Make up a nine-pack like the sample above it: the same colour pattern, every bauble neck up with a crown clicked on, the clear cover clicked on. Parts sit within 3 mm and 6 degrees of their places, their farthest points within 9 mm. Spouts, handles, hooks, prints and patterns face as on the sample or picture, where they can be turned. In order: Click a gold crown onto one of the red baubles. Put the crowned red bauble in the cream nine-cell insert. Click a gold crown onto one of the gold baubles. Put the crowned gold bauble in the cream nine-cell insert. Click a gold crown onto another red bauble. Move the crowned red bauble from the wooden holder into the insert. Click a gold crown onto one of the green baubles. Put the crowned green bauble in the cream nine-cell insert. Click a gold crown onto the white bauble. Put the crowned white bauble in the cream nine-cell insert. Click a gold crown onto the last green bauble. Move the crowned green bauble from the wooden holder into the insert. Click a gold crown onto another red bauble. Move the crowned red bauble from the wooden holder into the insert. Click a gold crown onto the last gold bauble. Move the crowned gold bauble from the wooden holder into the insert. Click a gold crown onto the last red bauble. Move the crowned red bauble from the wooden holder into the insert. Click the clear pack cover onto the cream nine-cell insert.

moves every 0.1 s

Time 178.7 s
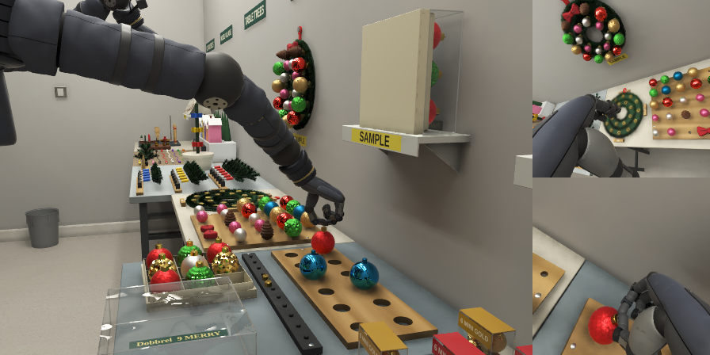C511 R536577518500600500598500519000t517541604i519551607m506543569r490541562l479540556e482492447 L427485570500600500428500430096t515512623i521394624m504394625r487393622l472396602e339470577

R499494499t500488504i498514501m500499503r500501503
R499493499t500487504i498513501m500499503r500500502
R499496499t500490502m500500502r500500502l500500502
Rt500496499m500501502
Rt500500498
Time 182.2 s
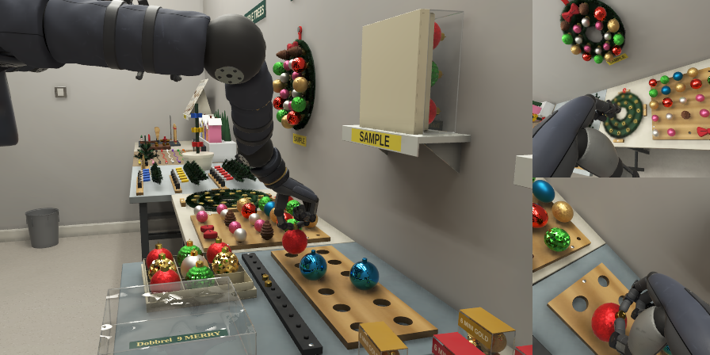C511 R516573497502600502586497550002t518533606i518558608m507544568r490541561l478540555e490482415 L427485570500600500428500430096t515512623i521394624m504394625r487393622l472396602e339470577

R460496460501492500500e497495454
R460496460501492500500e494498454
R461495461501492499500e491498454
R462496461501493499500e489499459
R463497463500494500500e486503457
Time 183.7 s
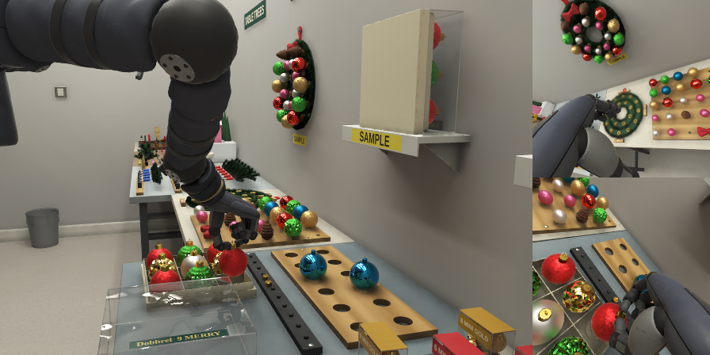C511 R486574466501600505576496565002t518533606i518558608m507544568r490541561l478540555e483483381 L427485570500600500428500430096t515512623i521394624m504394625r487393622l472396602e339470577

R500518499
R500516500500501501500
R500510500
hold
hold
hold
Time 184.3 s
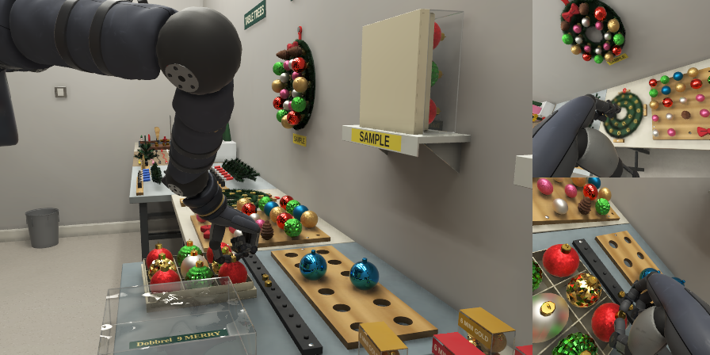C511 R486580465500600504577497564002t518533606i518558608m507544568r490541561l478540555e484486383 L427485570500600500428500430096t515512623i521394624m504394625r487393622l472396602e339470577

R500501500
R500503500
R500503500500500501500
R500501500
hold
hold
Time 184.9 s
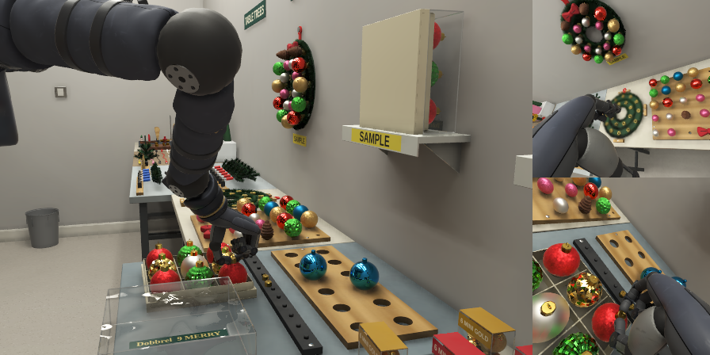C511 R486580466499600504577498564002t518533606i518558608m507544568r490541561l478540555e484486384 L427485570500600500428500430096t515512623i521394624m504394625r487393622l472396602e339470577

Rt499501499i500498499
Rt500499500i500499500
Rt500498500i500501500
Rt500497501i499503500
Rt500496500i499504500
Rt500496500i499506500m500500502r500500501l500500501
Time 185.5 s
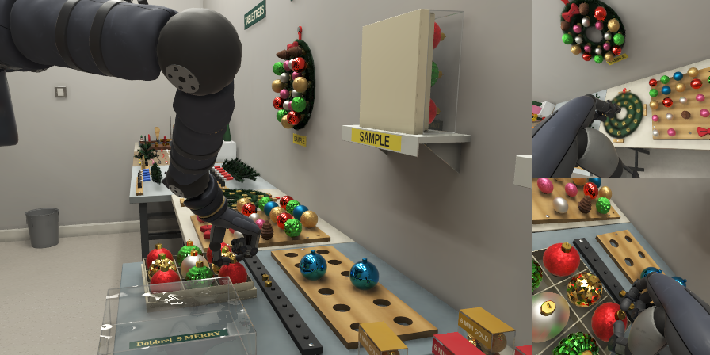C511 R486580466499600504577498564008t518529606i518561608m507544568r490541561l478540555e484486384 L427485570500600500428500430096t515512623i521394624m504394625r487393622l472396602e339470577

Rt500499500m500500503r500500502l500500502
Rm500500504r500499503
Rm500500503r500500502l500500502
Rm500500503r500500502
Rr500500502
hold
Rl501499501
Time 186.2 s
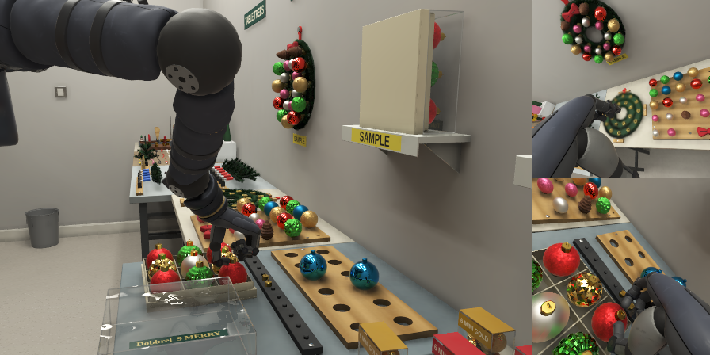C511 R486580466499600504577498564010t518529607i517565608m507543574r490540566l478540558e484486384 L427485570500600500428500430096t515512623i521394624m504394625r487393622l472396602e339470577

Lm500501500
Li498500500m500515500r500508501l500501501
Li496500500m500547485r500538496l502520507
Li495500500m501555465r502563471l505552498
Lm502540454r502552450l507562471
Li498500500m502517465r502525452l505540452
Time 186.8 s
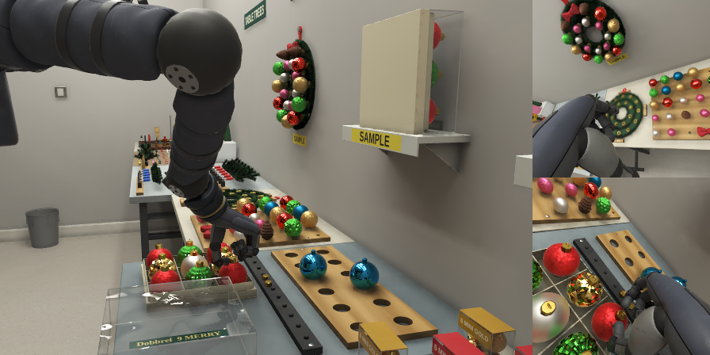C511 R486580466499600504577498564010t518529607i517565608m507543574r490540566l479539559e484486384 L427485570500600500428500430073t515512623i516396624m505452591r489456593l477449599e339470577

Lr501504474
Ll500499483
Ll501500497
R500495500t499492500i499508499 L501504496t500492501i500508501r500500499l500500498
R499487500t498487502i498515502 L503510489t500488501i500511501
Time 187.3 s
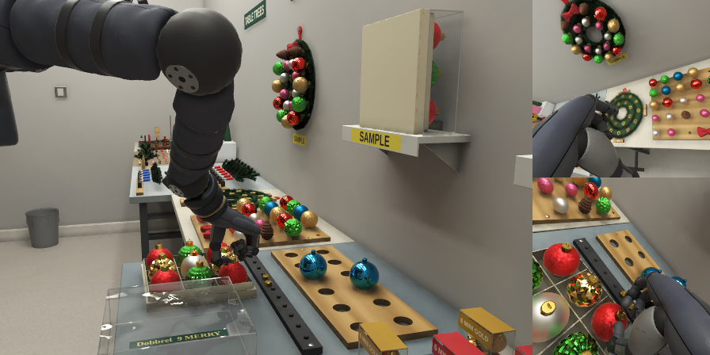C511 R486580466499600504577498564013t518527607i517567608m507543574r490540566l479539559e484486383 L427486569500600500428500430068t515510624i515397625m506457575r490460567l479462561e340470577

R500477500500499500500t498487502 L505519480500499500500t500487501i500512501
R500470500500497500500t499491502 L507529471500498500500t500489497i500513491
R503466503500493499500t499496501e496482489 L509535465500495500500t500489491i500514486
R507466510499488499500e498481492 L510537463500491500500t500490487i500505492
R511472517499484500500 L511537463500487500500t500498495i500502493
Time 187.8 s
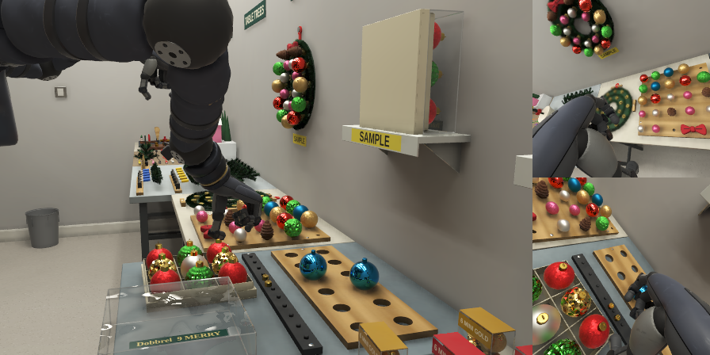C511 R487564467500600504570497572033t515514609i515580610m507543574r490540566l479539559e482478378 L431501554500600500434500425037t516489616i515419614m506457575r490460567l478461560e348477575

R515482522499483500500 L511538463500485500500t500497493e534502490
R517490524499483500500 L511537463500484500500t500496498i500505497m500500499r500500499e537487487
R517493524499483500500e508494518 L510535465500483500500t500498495i500500499m500499500e538482484
R516494524500483500500e509496519 L509533466499483500500e540483480
R515496523500484500500e508495521 L508533467499482500500e541485476
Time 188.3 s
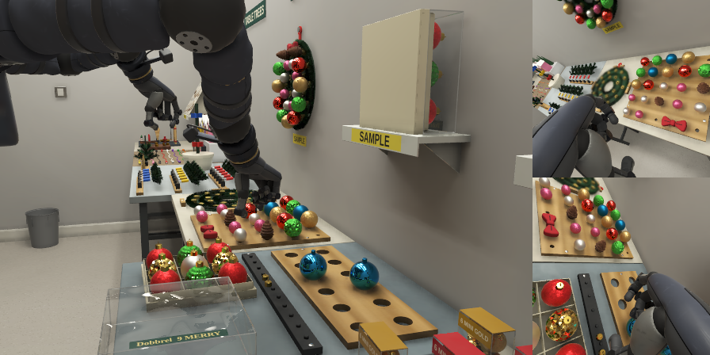C511 R495558480499600502544499590033t515514609i515580610m507543574r490540566l479539559e486474385 L437520535500600500459500409033t516486609i515420610m506456574r490460566l478461560e368472568

R515496523500484499500e508494523 L509533467500482500500e542486472
R515495524499483499500e508495523 L509533466500483500500e543490466
R516495524499483499500e507499523 L510534465500483500500e540505465
R517495526500483500500e506504525 L510536464500483500500e537521465
R518495527500484500500 L509536464499485500500e530537466
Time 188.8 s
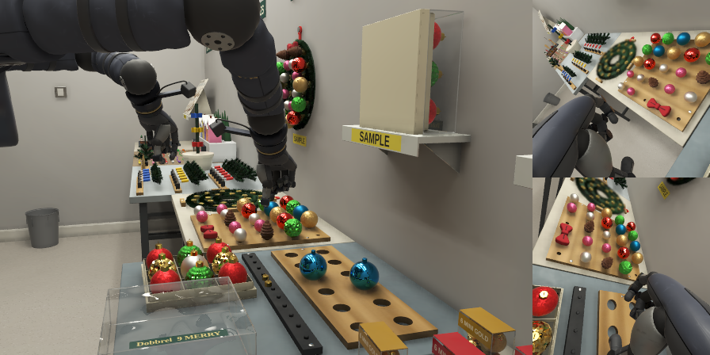C511 R504555493499600500515500599033t515514609i515580610m507543574r490540566l479539559e489473398 L443539516500600500490500401034t516487609i515419610m506456575r490460566l478461560e391473551

R519494530499484499500 L509535465499487500500e521552468
R517495528500486499500 L508530470500490500500e513554471
R512496522500490500500 L505522478500494499500e507538478
R508497513500494500500 L503512487500497499500
R503498506 L501504495
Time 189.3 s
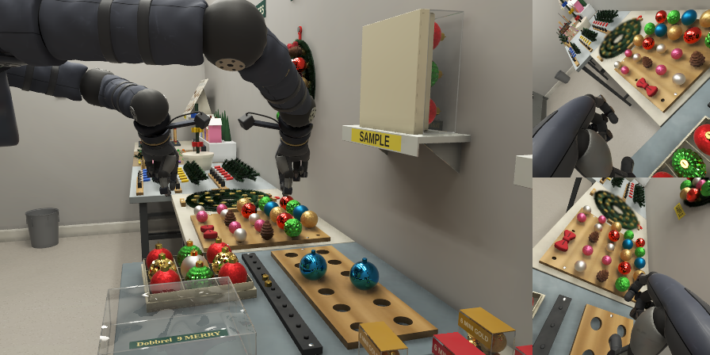C511 R511553506499600500495500600033t515514609i515580610m507543574r490540566l479539559e491478412 L447552503500600500506500400034t516487609i515419610m506456575r490460566l478461560e398493537

L499501499
L499500500500500500500
hold
B499500497
B495500487
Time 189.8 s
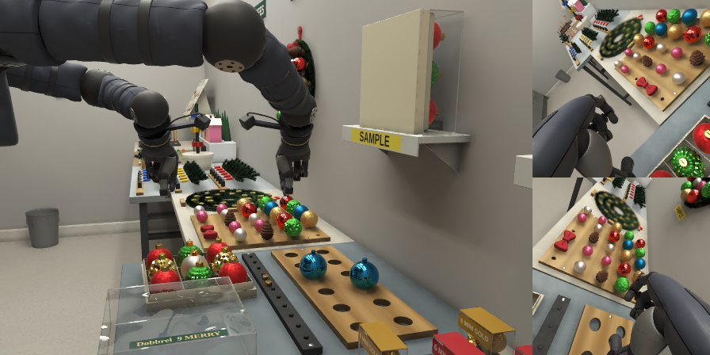C511 R512553506500600500493500600033t515514609i515580610m507543574r490540566l479539559e491478412 L447553502500600500506500400034t516487609i515419610m506456575r490460566l478461560e398494537

B490500473
R499498497 B485501459
R500498496 B481501447
R500499496 L500499497 B477501438
B475502431
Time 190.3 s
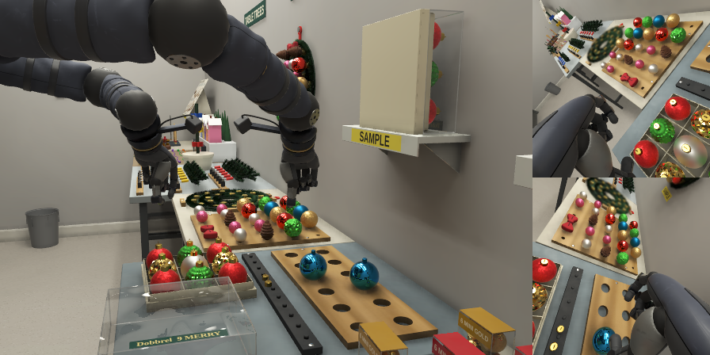C511 R514553475500600500510500600033t515514609i515580610m507543574r490540566l479539559e478478385 L449553481500600500490500400034t516487609i515419610m506456575r490460566l478461560e406494524

B473502426
R499499499 B473502426
B473502429
B475502432
B477502439
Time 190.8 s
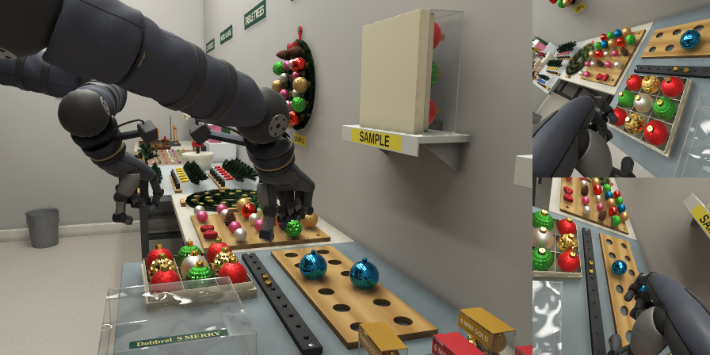C511 R505553422500600500536500593033t515514609i515580610m507543574r490540566l479539559e446478346 L444553446500600500464500407034t516487609i515419610m506456575r490460566l478461560e415494498

R500500502 B481501448
B485501460
R501500503 B490501473
L501500502 B495500487
R502501503 L501500503
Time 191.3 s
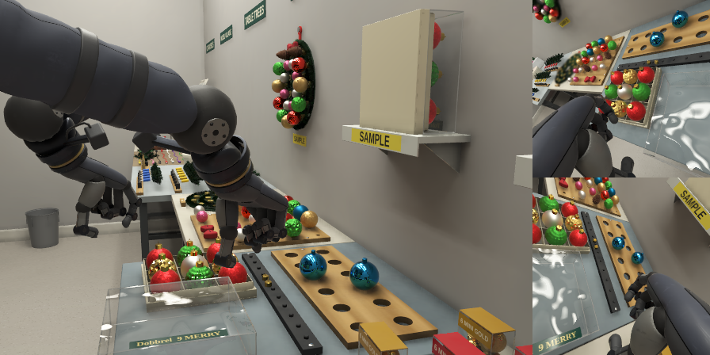C511 R495553398500600500548500588033t515514609i515580610m507543574r490540566l479539559e427478330 L438553430500600500451500413034t516487609i515419610m506456575r490460566l478461560e416494486

R502501503
hold
hold
hold
R499509500 L499509500
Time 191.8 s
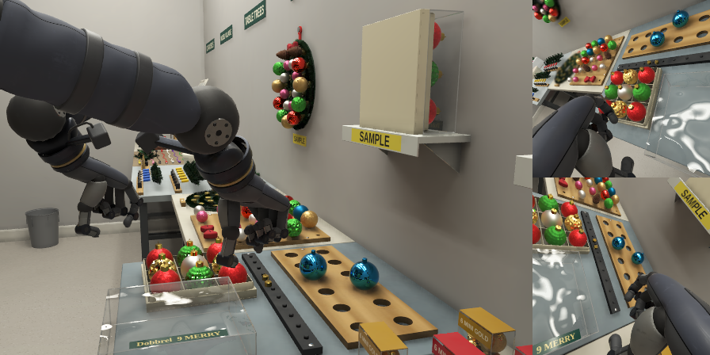C511 R496553399500600500548500588033t515514609i515580610m507543574r490540566l479539559e428478331 L439553430500600500452500412034t516487609i515419610m506456575r490460566l478461560e416493486

R500521500 L500521500e495518499
R500533500 L500533500e489535499
R500538500 L499539499e484543498
R499533499 L499533500e485536499
R499522500 L499522500
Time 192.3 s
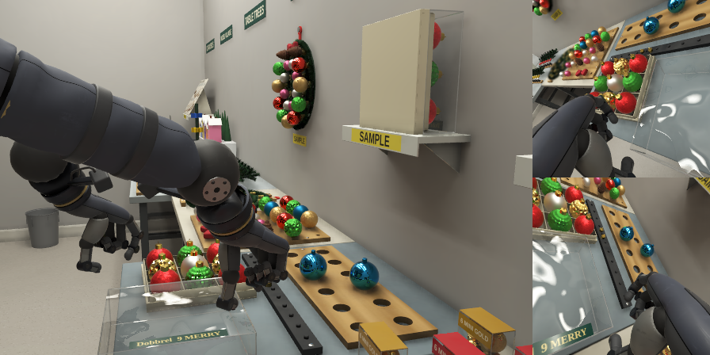C511 R496569399499600500548500588033t515514609i515580610m507543574r490540566l479539559e429487334 L439569430500600500452500412034t516487609i515419610m506456575r490460566l478461560e411509485

R500511500 L499512500
R500504500 L500505500
R500501501 L500501501
hold
hold
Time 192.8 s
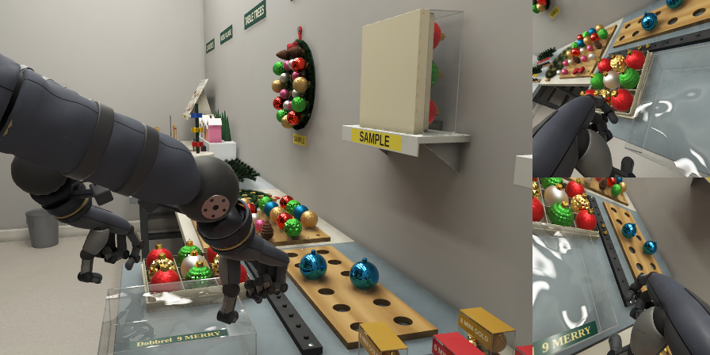C511 R496572399500600500548500588033t515514609i515580610m507543574r490540566l479539559e429489335 L439572430500600500452500413034t516487609i515419610m506456575r490460566l478461560e410511485

hold
R500508500 L500508500e495509499
R500516500 L501517500e491517498
R500520500 L501520500e491516497
R500519500 L501518500e491514497
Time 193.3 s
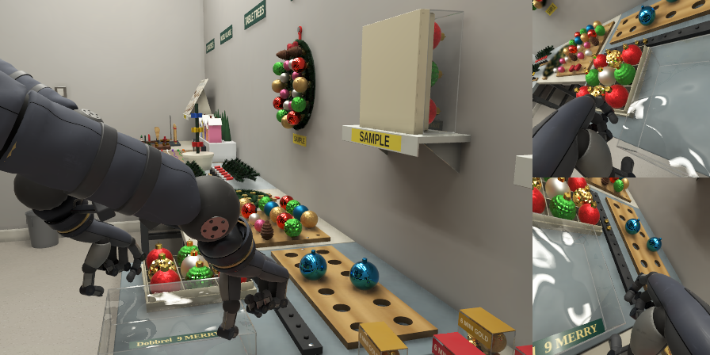C511 R496578399500600500548500588033t515514609i515580610m507543574r490540566l479539559e429492337 L439578430500600500452500412034t516487609i515419610m506456575r490460566l478461560e407516484

R500517500 L500516500e491513498
R499513501 L499513500e493512498
R499507500 L500507500
L500502500
L500500500
hold
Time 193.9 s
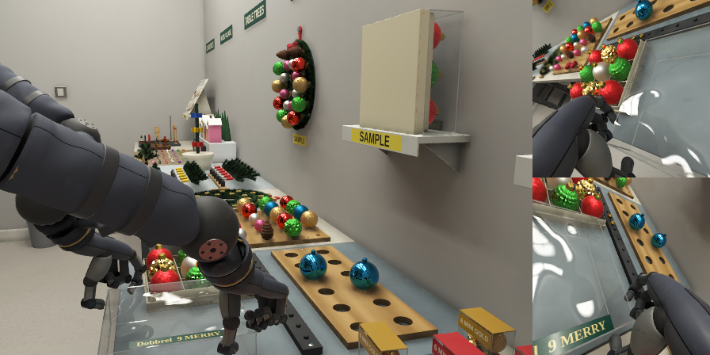C511 R496583399500600500548500588033t515514609i515580610m507543574r490540566l479539559e429496338 L439583430500600500452500413034t516487609i515419610m506456575r490460566l478461560e404521484

Rt501504497i501496497 Lt501495498i501505498
Rt501505497i501495497 Lt501494497
Li501505498
Rt501505500i501495500 Lt500496499i500503499
Ri501495500 Lt500496500i500505500
Rt500501500i500499500 Lt500501500i500501499
Rt500502499i500498499m500500498r500500499l500500499 Lt501499500i501503499m500500498r500499499l501499499
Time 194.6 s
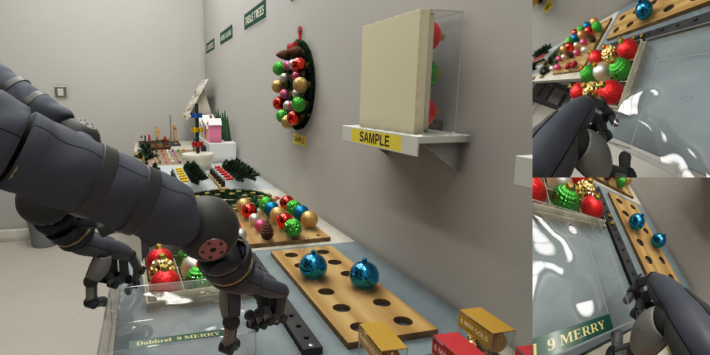C511 R496583399500600500548500588025t516519607i517574608m507543574r490540566l479539559e429496338 L439583430500600500452500413025t516481606i516426608m506456575r490460566l478461560e404521484

R500500501t500505498i500496498m500500497r500500497l500500497 Lt501496499i501505498m500500497r500500497l501499497
R500499501m500500497 L500499500m500500497r500500497
R499494500500501500500t501505499i501495499m500500497r500500497l501501498 L501493501500501500500t501494499i501505499m500500497r500500497l501500497
R498486498500503500500t502505499m500500497r500500497l501501498 L502486502500502500500m500500497r500500497
R496476493500507500500m500500497l501501498 L505476506500506500500m500500497r500500497l500500498
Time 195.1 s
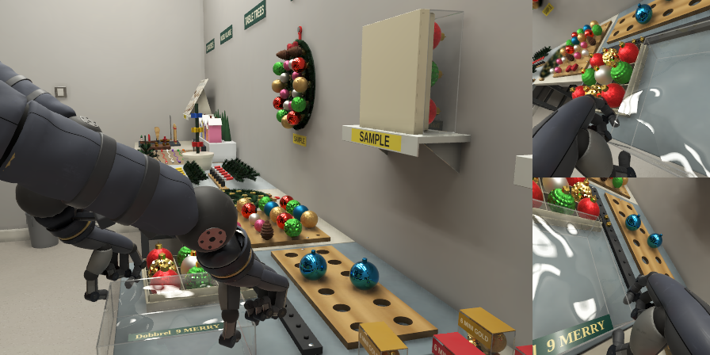C511 R495579398500600500551500586022t515521606i517573607m507544569r490540561l479540555e429494337 L439579431500600500449500414022t515479607i517428607m506456570r490460561l479460556e405520485

R492469489500511500500t502506499i500495499m500500497r500500497l500500498e495464480 L507469510500511500500t502494499i501505499m500500497r500500497l500500498
R489465486500515500500i501494499m500500497l500500498 L510465512500515500500m500500497l500500498
R487466487500516500500m500500497r500501497l500500498e490459480 L512465514500517500500t502494498i500506499m500500497r500499497l500499498
R485471492500517500500t502506499m500500497l500501498e489470482 L514469519500517500500
R484477499500517501500r500501498e489483485 L515475524500517500500m500500497l500499498
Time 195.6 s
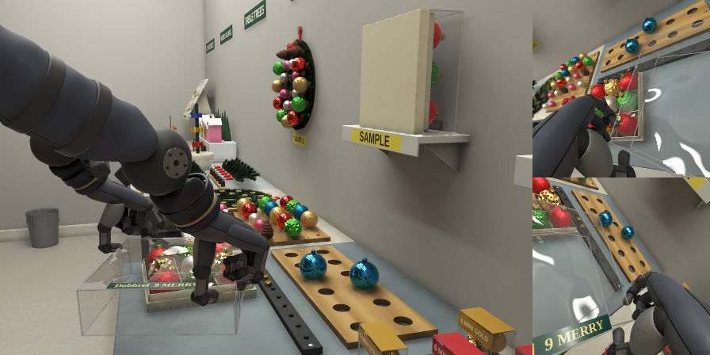C511 R489562391500600500573500568020t515522607i517571607m507544564r490541558l479541552e424475326 L445563440500600500427500431021t515478606i517429608m506456565r490459557l478459552e410509499

R483487508500517501500t503506498m500501498l500501499e492498489 L515486531500518500500
R483495515500518500500i501495498r499501499e496505496 L516494535500518500500m500499498r500499499l500499499e497490527
R482500519500518500500 L517499536500518500500e491483545
R482499520500517500500 L517499535498518500500e489479545
R481500520500517500500r500502499 L517499534499518500500t503495499r499499499
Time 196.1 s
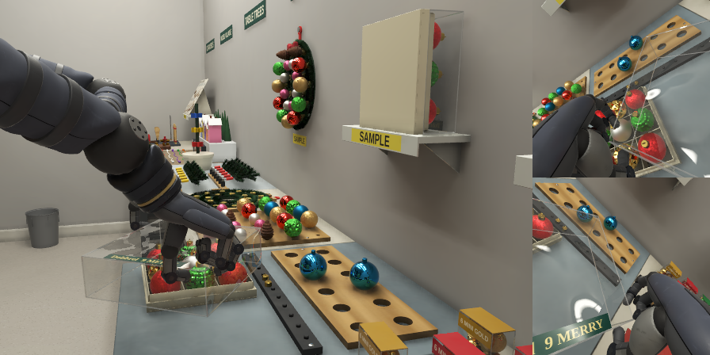C511 R480560398499600500591500542020t515523606i517571607m507545563r490542557l478542551e422476324 L453560458500600500409500458021t515477606i517429608m506455563r490458556l478458551e406500522

R481500520500518499500 L517499531500518500500
R481500522499518499500 L518499529500517500500
R480500523500517500500 L519499529499517500500
R480499525500517500500 L519499528499518500500
R479500526500517500500 L518499527499518499500e486486522
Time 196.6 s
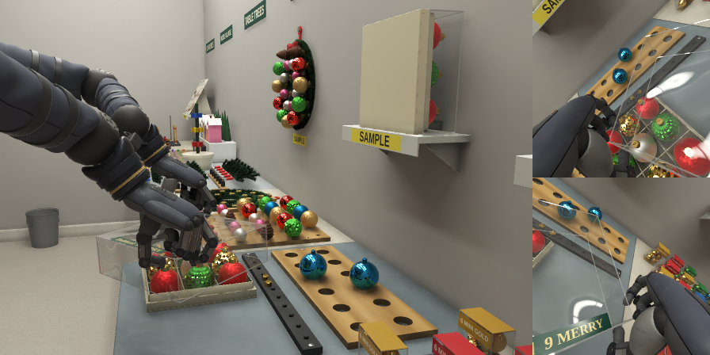C511 R469560409500600500599499511019t516523606i517571607m507545563r490543556l478542551e427482330 L463560475500600500401500489020t516477606i517429608m506455563r490458556l478458551e398494538

R479500528500517500500 L518500526500517499500t503494498i501506498r500499500
R479500529500518501500e519510537 L519500525500517500500
R480500532499518501500e520510543 L518500524500518500500
R480500535499517500500e518513548 L518499525499518500500
R479500539500517500500e516511551 L517500526499517500500
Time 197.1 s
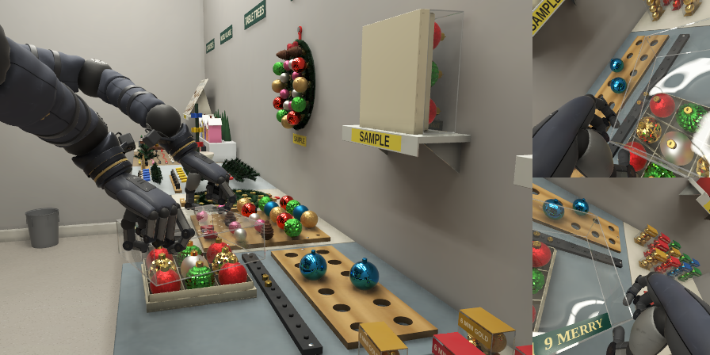C511 R458560424501600500598500479019t516523606i517571607m507545563r490543556l478542551e436488350 L472560489500600500402500521020t516477606i517430608m506455563r490457556l478458551e392487546

R480500542500517500500e513511557 L517499526500517500500
R480500545500517501500e509513560 L516500528500517500500
R482500546500515501500 L514500529499515500500
R488501538499510500500 L509501525499510500500
R494502527499505500500 L504501518500505499500
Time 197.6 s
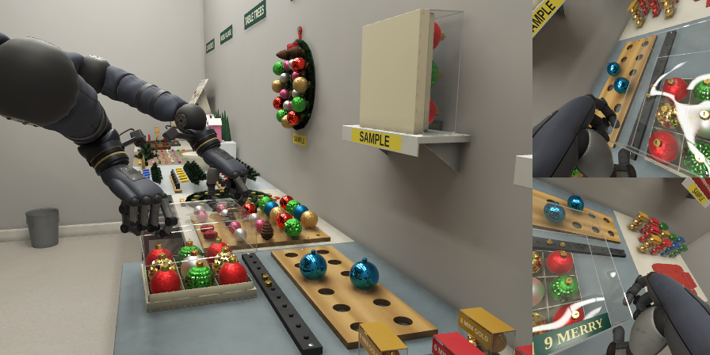C511 R450560445501600500590499456019t516523606i517570607m507545563r490543556l478542551e439494377 L479560504500600500410500544020t516477606i517430608m506455563r490457556l478458551e391485548

R498502514500502501500 L500502508
R499502505 L499502500
L499502497500500501500
L499501497
hold
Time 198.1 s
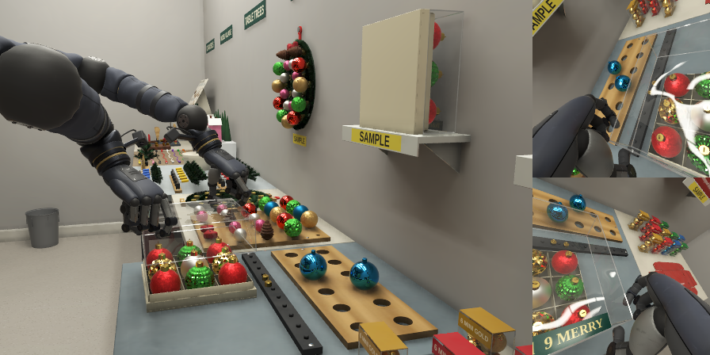C511 R449561447500600500589500455019t516523606i517570607m507545563r490543556l478542551e439496381 L479561505500600500411500545020t516477606i517430608m506455563r490457556l478458551e390486548

R500500502t503505499i500495499
R500501501 L498501498
R500508502501500501500 L497508498501499502500
R500516502502499503500 L497515499502499503500
R501522502 L497522499
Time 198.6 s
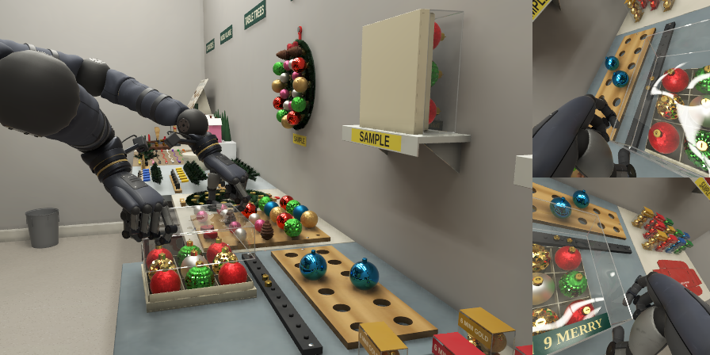C511 R449565447498600502590502456019t516523606i517570607m507545563r490543556l478542551e438497380 L479565506498600502410498545019t516477606i517430608m506455563r490457556l478458551e391487548

R501525502e496512503 L498525498
R500523502e497509505 L498523498
R500518502 L499518497
R500514502 L498515497
R500511502 L499512497
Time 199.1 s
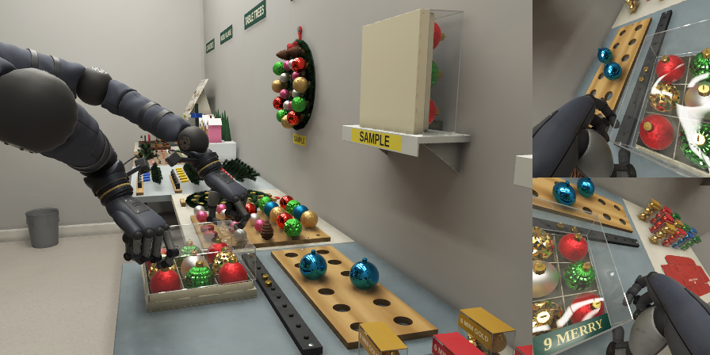C511 R449576447498600502590503456019t516523606i517570607m507545563r490543556l478542551e437502381 L478575506498600502410497544019t516477606i517430608m506455563r490457556l478458551e392492545

R500507502 L499508497
hold
R500500502 L498501497
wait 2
R500500502500500501500 L498501496500500501500
L498502496500499502500
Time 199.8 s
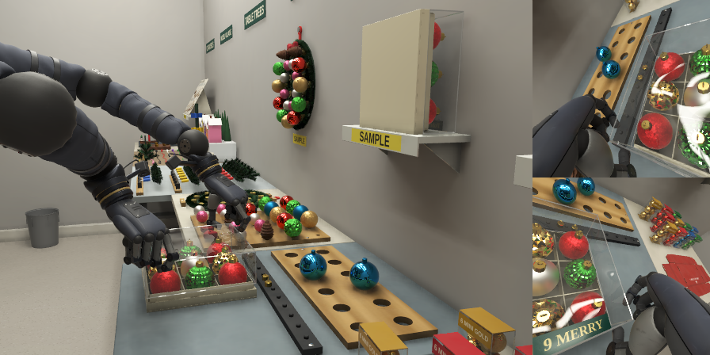C511 R449577447498600502590503456019t516523606i517570607m507545563r490543556l478542551e436503381 L478576506498600502410497544020t517477606i517429608m506455563r490457556l478458551e392493545

R501501502 L498503496
R501503502500500501500 L498504497
R500504502 L498505496
R500505502 L499506496
R501506502 L499507497
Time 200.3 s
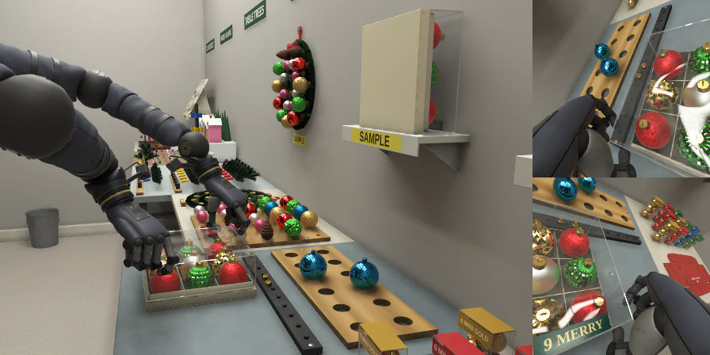C511 R449578447497600501590503456019t516523606i517570607m507545563r490543556l478542551e436504381 L478578506497600502410496543020t516477606i517429608m506455563r490457556l478458551e392494544

R501507502 L498508497
R500509502 L498510496e503503496
R501512502 L498513496e502504496
R501512503 L498515496t503495499i500505500e501506496
R501511503 L497515496e501506496
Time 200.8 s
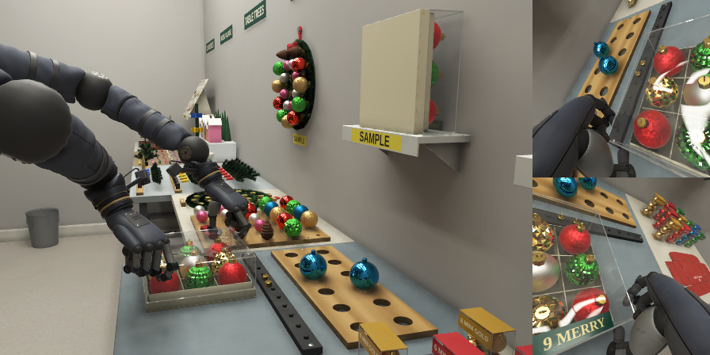C511 R449581446498600502590503456018t516524606i517569606m507545562r490543556l478542551e435505381 L478581507498600502410497543018t516476605i517430607m506455563r490457556l478458551e393496543

R501510503t501505499
hold
hold
hold
R501506504 L497508496
R501503504 L497505496
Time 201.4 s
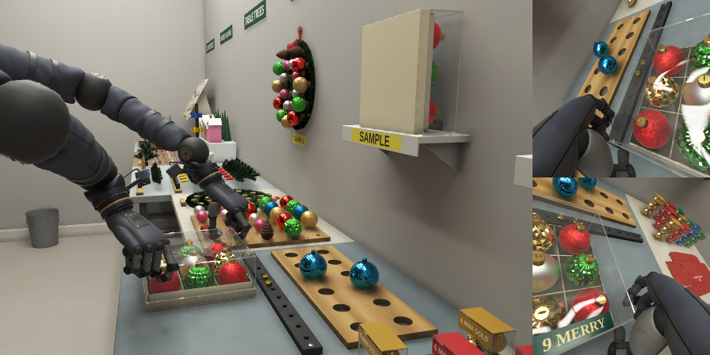C511 R449581446498600502590503456018t515524606i517569606m507545561r490543556l478542551e435506381 L479581507498600502410497543018t516476605i517431608m506455562r490457556l478458551e393496543

R501500504 L497502496
R501498504 L497500496
R501497504t503506498i501495499m500500501 L498499496
R500496503 L498497495
R500496503
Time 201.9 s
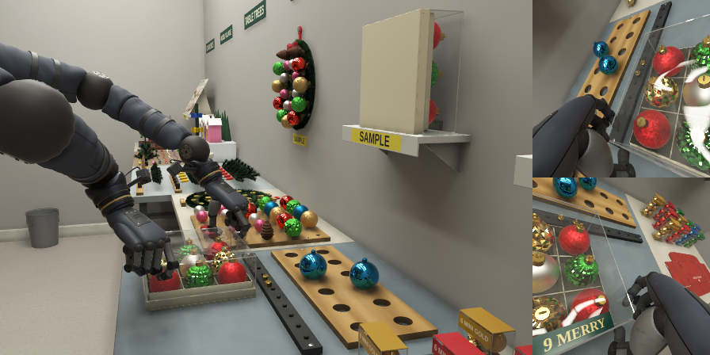C511 R449580446497600501590503456017t515525606i517569608m507545562r490543556l478542551e435505381 L478580507497600502410496543018t516476606i517430608m506455563r490457556l478458551e393495543

R500496503 L498498495
hold
hold
hold
R501501503 L498502495
R501503503 L498503495
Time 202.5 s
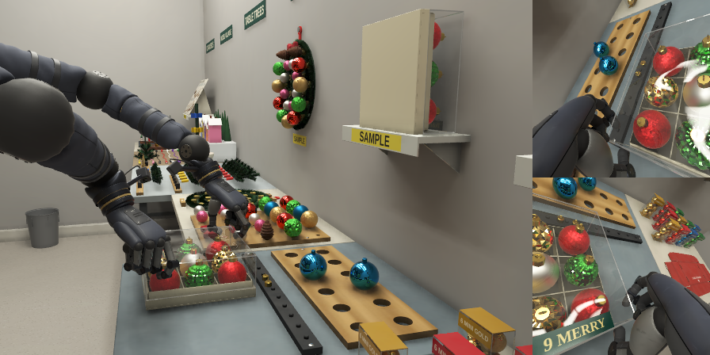C511 R449580446497600501590503456017t515525606i517569608m507545562r490543556l478542551e435505381 L478580507497600502410496543018t516476606i517430608m506455563r490457556l478458551e393495543

R500503503 L498504495
R500502503
L498502495
L498502495
R500500504
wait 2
Rt502504499i501496499 L498501496t503496499i500503499
R501498503t501501500i500499500 L498500496t501499500i500501500
